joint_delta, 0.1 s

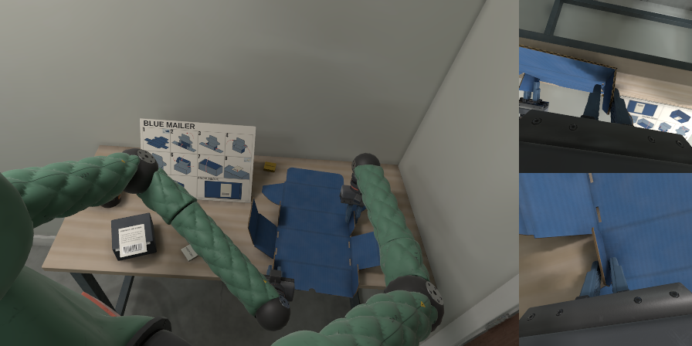R joints 49 32 -56 60 58 -100 7, 853 -381 878, -34 -9 -94, -24 97 0, 17. L joints 59 1 -117 97 9 -105 126, 564 -194 883, 80 20 -57, -24 97 0, 17. Torso joints 934. Base. Camera 65 -262 1882, 64 19 -75, 35 -93 7

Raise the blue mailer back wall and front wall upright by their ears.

R500500500500501500499493 L500500501500501500499493 B500500500
